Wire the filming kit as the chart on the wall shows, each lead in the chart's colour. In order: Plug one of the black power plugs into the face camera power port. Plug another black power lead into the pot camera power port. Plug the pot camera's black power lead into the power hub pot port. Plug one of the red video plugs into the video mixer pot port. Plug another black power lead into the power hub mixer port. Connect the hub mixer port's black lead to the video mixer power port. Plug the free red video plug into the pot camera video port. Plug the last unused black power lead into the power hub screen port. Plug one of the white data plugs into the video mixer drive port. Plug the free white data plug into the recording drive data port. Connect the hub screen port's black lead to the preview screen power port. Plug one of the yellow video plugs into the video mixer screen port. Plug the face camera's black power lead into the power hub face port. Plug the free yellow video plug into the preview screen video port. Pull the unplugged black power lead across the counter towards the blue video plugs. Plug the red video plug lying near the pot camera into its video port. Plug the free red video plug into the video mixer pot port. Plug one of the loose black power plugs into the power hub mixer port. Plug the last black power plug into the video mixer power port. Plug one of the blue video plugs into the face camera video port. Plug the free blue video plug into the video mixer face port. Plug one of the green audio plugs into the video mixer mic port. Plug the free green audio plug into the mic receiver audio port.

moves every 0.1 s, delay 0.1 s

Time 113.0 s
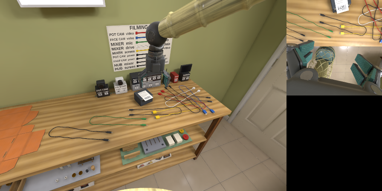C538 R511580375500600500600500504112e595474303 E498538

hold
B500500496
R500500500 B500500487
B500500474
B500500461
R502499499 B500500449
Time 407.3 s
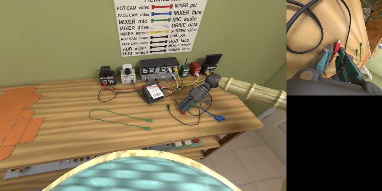C548 R563651361438573471432432472019e673583287 E503548

R501498500
R502496501
R504494502
R506493503
R505493502
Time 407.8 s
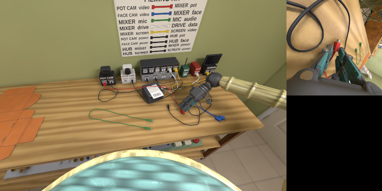C548 R565649362438573471432432473019e674582286 E503548

hold
hold
hold
R498497500502500494523
R496493499504500488500
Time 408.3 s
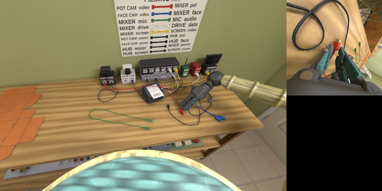C548 R565648362440575472430434472019e673581286 E503548

R495491498505500485500
R494491498506500483500
R495492498507500482500e495488513
R495494498507500482500e494491514
R495496498507500483500e492490516
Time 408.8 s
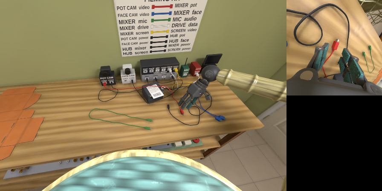C548 R563644361467593482414462466042e671574291 E503548

R495498498507499483500
R495501498507499483500
R495502498506500484500
R496502498505500486500
R497502499505500488500
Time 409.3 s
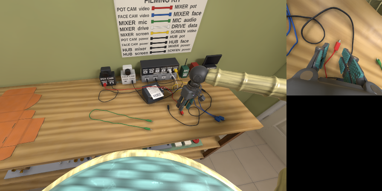C548 R561646360495600494407493463042e665570302 E503548

R498501499503500493500
hold
hold
R500500500
R499501500500501500488
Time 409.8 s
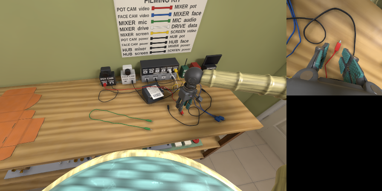C548 R560646360501600497407500463042e664569304 E503548

R498506500500507500500
R498512500500512500500
R498514500500510500500
R499511500
R499505500500501500500
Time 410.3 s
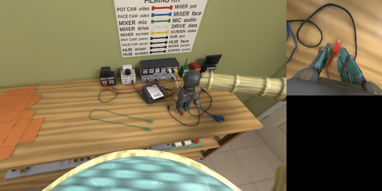C548 R560652360501600496403500475030e663570305 E503548

R499501500
hold
hold
R500500500500500500470
hold
hold
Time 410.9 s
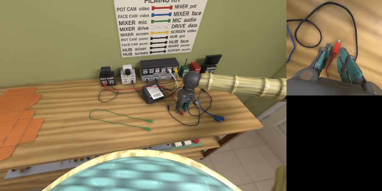C548 R560652360501600496403500476018e663571306 E503548

hold
hold
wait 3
R499498499501498496500
R498496498503495492500e491496512
R496496497504492488500e487495518
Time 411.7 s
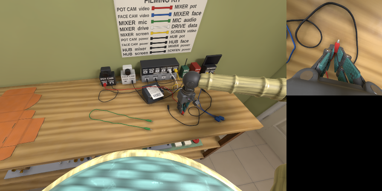C548 R560652360504600498404504474012e661570308 E503548

R495498496504491485500e481493525
R495498495506490483500e479490527
R495498495507489483500e477489527
R496500494508488483500e476491526
R496500493508488483500e475493526
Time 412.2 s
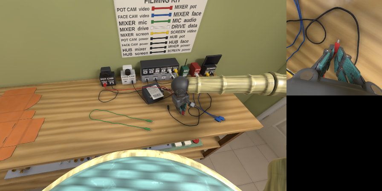C548 R558651357531594512415533459012e651565321 E503548

R496501493509489484500e473489526
R496502493509490485500e467478528
R497502494509493486500e461472529
R497502496509497487500e458474529
R497502498508499488500e456477528
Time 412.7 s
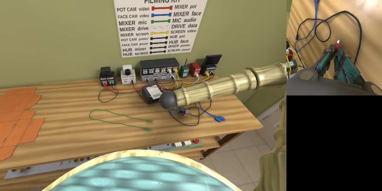C548 R556652354552578534437562454012e633554336 E503548

R497503498507500489500e453478527
R497502498506501491500e460484522
R497501499504501494500e472490514
R499501499502500497500
hold
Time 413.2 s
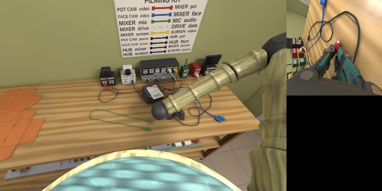C548 R555653353564565542448576462012e616547345 E503548

hold
hold
R499500500500500500510
R499500500500500500506e494493502
R500500500e491489502
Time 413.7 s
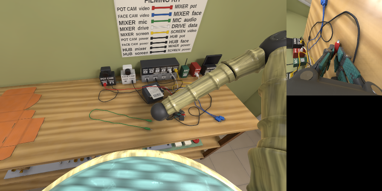C548 R555653353564564543448577462021e614546346 E503548

hold
R499499500
R498497499e494493501
R496496497e488487502
R493494496e485485503
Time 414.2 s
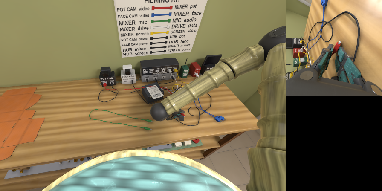C548 R554653353564564543448577462018e610541346 E503548

R493493496e486486502
R496495497e491491501
hold
hold
hold
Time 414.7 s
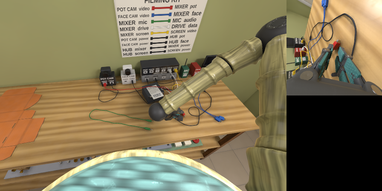C548 R552651351564564543448577462018e607537347 E503548

R501497501496500505524e508485490
R502494502492500510500e519472480
R503491501491501513500e532477474
R503491501490501514500e542489471
R503493502489500515500e547497468
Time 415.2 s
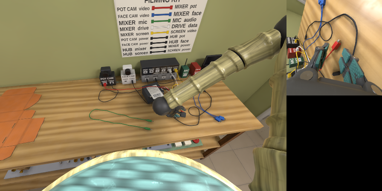C548 R553648352554577534438564455042e619529337 E503548

R503494502489500515500e548501467
R502495502489500515500e543506469
R502497502489500516500e541509469
R503499502489500516500
R503500502489500515500
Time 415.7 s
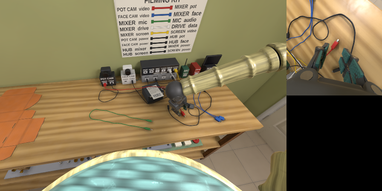C548 R555646353529594516424533444042e642532320 E503548

R502501502490500514500e530518476
R502501502491500514500
R502502502492500512500
R502502501493500510500
hold
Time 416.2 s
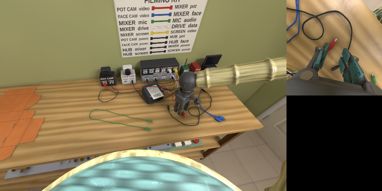C548 R556646354505600499419504441042e654540310 E503548

hold
R499499500500500500500
hold
R501500500500502500488
R505503503500511500500
